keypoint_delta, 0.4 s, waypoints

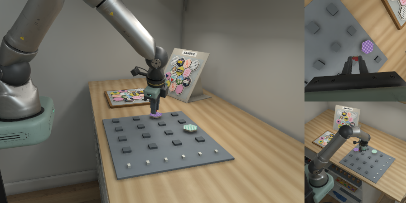R 10 335 905, -2 94 34, 39 -30 87, 18. Camera 1230, 0 32 95, 100 0 0

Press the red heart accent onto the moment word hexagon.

R434499635531500498498501495
